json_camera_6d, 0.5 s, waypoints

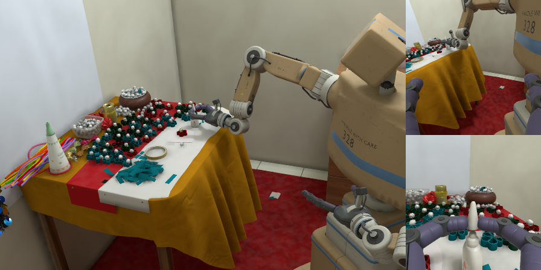R -45 -113 1820, -80 -33 50, 59 -42 68, 9, tips 0 -14 130, 0 12 131. L 354 157 1184, -22 -40 89, 97 -6 22, 126, tips 0 75 146, 0 -74 147. Camera 869, -8 -87 -49
{"right": {"position": [-0.045, -0.113, 1.820], "rotation": [0.012, -0.844, -0.535, 0.594, -0.424, 0.683], "gripper": 0.009, "thumb": [0.000, -0.014, 0.130], "index": [0.000, 0.012, 0.131]}, "left": {"position": [0.354, 0.157, 1.184], "rotation": [0.031, -0.916, -0.400, 0.974, -0.062, 0.218], "gripper": 0.126, "thumb": [0.000, 0.075, 0.146], "index": [0.000, -0.074, 0.147]}}

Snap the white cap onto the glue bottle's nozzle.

{"right": {"position": [-0.044, -0.104, 1.825], "rotation": [0.010, -0.845, -0.534, 0.593, -0.425, 0.684], "gripper": 0.000, "thumb": [0.000, -0.011, 0.129], "index": [0.000, 0.008, 0.130]}, "left": {"position": [0.354, 0.157, 1.184], "rotation": [0.032, -0.916, -0.400, 0.974, -0.062, 0.218], "gripper": 0.126, "thumb": [0.000, 0.075, 0.146], "index": [0.000, -0.074, 0.147]}}
